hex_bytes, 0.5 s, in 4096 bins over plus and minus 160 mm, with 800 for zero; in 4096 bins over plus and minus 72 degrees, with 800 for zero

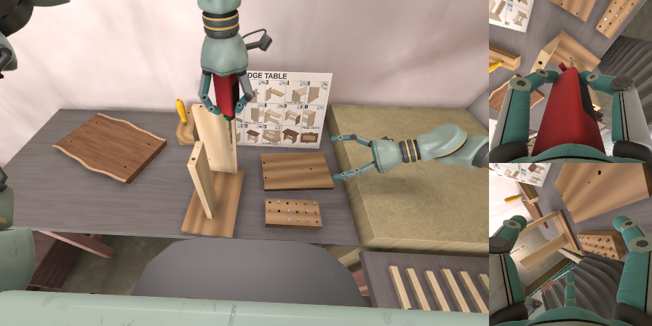R 295 491 371, -78 59 22, 17 53 -83, 135, tips 0 -76 147, 65 37 147, -66 37 146. L -37 288 390, 2 100 1, 84 -1 -54, 39, tips 0 25 145, 22 -16 146, -28 -12 146. Base. Head 2 53. Camera 1525, 0 80 60, 100 0 0

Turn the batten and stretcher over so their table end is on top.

5385EDD958F5671A120D98008008008008008008008008006102EA8148057F87F3D3D800800800800800800800800800800800800800800
